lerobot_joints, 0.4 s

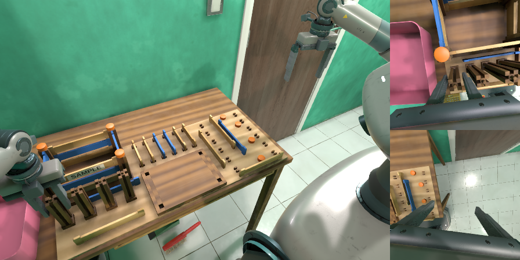R joints 106 72 -81 102 -80 112 -126, 507 -498 265, 0 0 -100, -37 -93 0, 128. L joints 118 67 -123 106 98 -80 29, 544 460 105, 0 0 -100, -10 -100 0, 45. Torso joints 628. Camera 61 303 713, 62 -40 -68, -54 -84 1
{"right_j1.pos": 105.7, "right_j2.pos": 72.1, "right_j3.pos": -81.0, "right_j4.pos": 102.2, "right_j5.pos": -79.6, "right_j6.pos": 112.2, "right_j7.pos": -126.0, "right_grip.pos": 100, "left_j1.pos": 117.7, "left_j2.pos": 67.1, "left_j3.pos": -122.9, "left_j4.pos": 105.5, "left_j5.pos": 98.2, "left_j6.pos": -80.4, "left_j7.pos": 29.1, "left_grip.pos": 35, "t1.pos": 627.7}

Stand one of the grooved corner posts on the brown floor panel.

{"right_j1.pos": 105.7, "right_j2.pos": 72.2, "right_j3.pos": -81.0, "right_j4.pos": 102.3, "right_j5.pos": -79.6, "right_j6.pos": 112.2, "right_j7.pos": -126.0, "right_grip.pos": 100, "left_j1.pos": 114.3, "left_j2.pos": 67.4, "left_j3.pos": -121.5, "left_j4.pos": 105.7, "left_j5.pos": 96.4, "left_j6.pos": -78.9, "left_j7.pos": 29.6, "left_grip.pos": 35, "t1.pos": 628.3}
